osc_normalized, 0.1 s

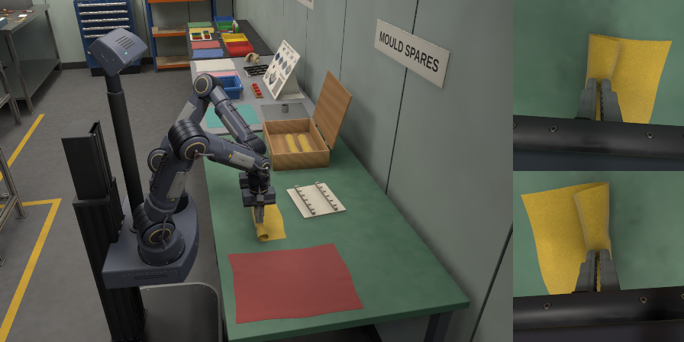R 406 -96 38, 1 0 -100, -100 -5 -1, 4. L 402 20 35, 0 0 -100, 100 5 0, 5. Base. Camera 292 -1295 948, 8 86 -51, 99 -10 -2

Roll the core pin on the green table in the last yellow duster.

[0.034, 0.002, 0.000, 0.000, 0.000, 0.000, 0.87, 0.031, 0.001, 0.000, 0.000, 0.000, 0.000, 0.87, 0.000, 0.000, 0.000]
